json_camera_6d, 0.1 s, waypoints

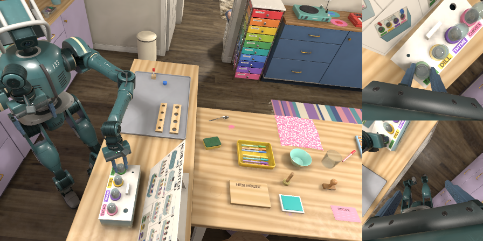R -527 6 916, -7 68 73, -66 51 -55, 110. L -270 212 1115, 6 85 52, -88 29 -38, 36. Base. Camera 1084, 7 -69 -72
{"right": {"position": [-0.527, 0.006, 0.916], "rotation": [0.749, 0.517, -0.415, -0.659, 0.515, -0.549], "gripper": 0.110}, "left": {"position": [-0.270, 0.212, 1.115], "rotation": [0.477, 0.429, -0.767, -0.877, 0.295, -0.381], "gripper": 0.036}, "base": [0.000, 0.000, 0.000]}

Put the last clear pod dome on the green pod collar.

{"right": {"position": [-0.526, 0.007, 0.916], "rotation": [0.749, 0.517, -0.415, -0.659, 0.515, -0.549], "gripper": 0.110}, "left": {"position": [-0.270, 0.212, 1.115], "rotation": [0.490, 0.421, -0.764, -0.869, 0.303, -0.391], "gripper": 0.050}, "base": [0.000, 0.000, 0.000]}
